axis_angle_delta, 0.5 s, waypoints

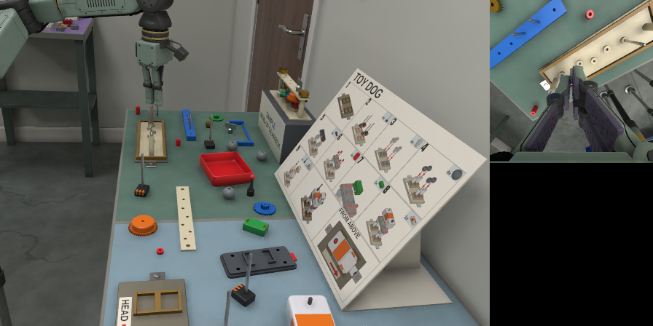R 514 315 103, 0 1 -100, -27 -96 -1, 2. Base. Camera 814 -733 497, -5 89 -46, 99 10 10

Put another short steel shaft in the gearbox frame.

position: -0.6 -1.5 -2.1; rotation: -0.11 0.05 -0.99 5.2; gripper: 0.0
